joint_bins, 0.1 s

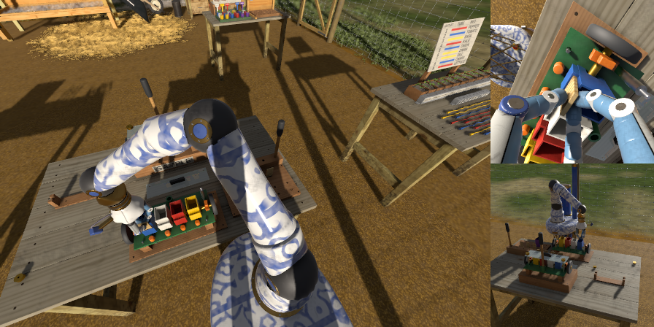R joints -13 41 48 99 -37 56 76, 382 354 156, 1 0 -100, 100 -1 1, 7, tips 0 -15 146, 8 6 145, -7 6 146. Torso joints 584. Base. Camera 12 124 784, 60 -23 -77, -36 -93 0

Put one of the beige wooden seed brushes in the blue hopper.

134 124 132 130 130 130 124 43 128 127 128 129 128 128 127 129 128 128 128 128 128
